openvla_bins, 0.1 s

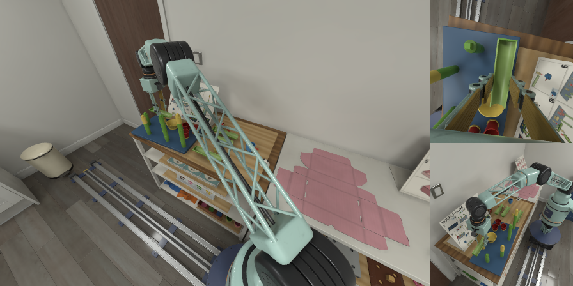R -391 -234 1046, 1 73 68, 44 -61 66, 42. Base. Head -20 43. Camera 666, 0 -73 -68

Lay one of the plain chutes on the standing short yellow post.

128 128 128 128 128 128 54 128 128 128 128 128
